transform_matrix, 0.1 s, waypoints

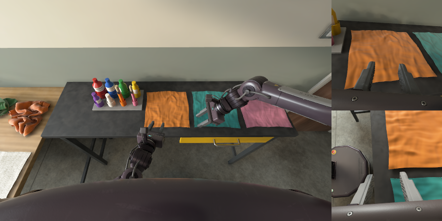R 463 -167 945, 0 53 -85, 100 0 0, 45. L 444 38 936, 89 -25 -39, -24 -97 8, 41. Base. Head 0 57. Camera 123 -2 1568, 54 0 -84, 0 -100 0
right matrix: 0.003 1.000 -0.001 0.463 0.847 -0.002 0.531 -0.167 0.531 -0.002 -0.847 0.945; gripper: 0.045
left matrix: 0.397 -0.238 0.886 0.444 -0.024 -0.968 -0.250 0.038 0.918 0.078 -0.390 0.936; gripper: 0.041
base: 0.000 0.000 0.000
head: 0.000 1.002

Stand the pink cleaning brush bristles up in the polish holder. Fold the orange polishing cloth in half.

right matrix: 0.002 1.000 0.001 0.482 0.887 -0.002 0.461 -0.158 0.461 0.000 -0.887 0.938
left matrix: 0.486 -0.053 0.872 0.459 0.129 -0.983 -0.131 0.046 0.864 0.177 -0.471 0.940
head: 0.016 0.999
